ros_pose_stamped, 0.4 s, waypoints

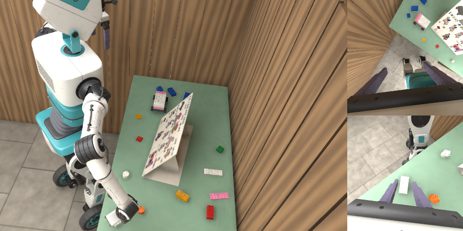R -61 -544 787, -1 41 -91, 100 3 0, 50. L 272 137 1195, 0 0 -100, 0 -100 0, 128. Base. Camera -368 -1122 2182, 48 48 -74, 79 -61 11
right_pose: {position: {x: -0.0605, y: -0.5439, z: 0.7868}, orientation: {x: -0.681, y: -0.702, z: -0.145, w: 0.150}}
right_gripper: {position: 0.0496}
left_pose: {position: {x: 0.2723, y: 0.1371, z: 1.1951}, orientation: {x: 1.000, y: 0.001, z: 0.000, w: 0.001}}
left_gripper: {position: 0.1280}
base: {forward: 0.0000, left: 0.0000, turn_left: 0.000}

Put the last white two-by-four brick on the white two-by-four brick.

right_pose: {position: {x: -0.0623, y: -0.5455, z: 0.7621}, orientation: {x: -0.681, y: -0.702, z: -0.145, w: 0.150}}
base: {forward: 0.0000, left: -0.0001, turn_left: 0.000}
